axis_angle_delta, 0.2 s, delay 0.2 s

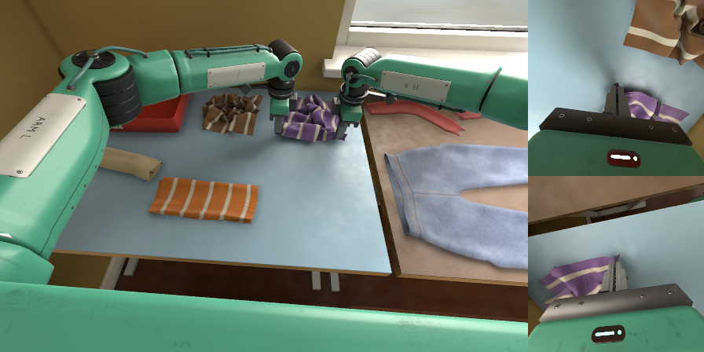R 698 -183 27, 0 0 -100, -100 0 0, 2. L 693 3 41, 0 1 -100, 100 0 0, 2. Base. Head 4 54. Camera 130 4 573, 58 4 -81, 7 -100 0

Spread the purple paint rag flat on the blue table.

right position: 0.6 -0.7 4.5; gripper: 0.3
left position: 0.8 0.0 4.3; rotation: 0.82 0.44 -0.36 0.1; gripper: 0.3
base: 0.0 0.0 0.0
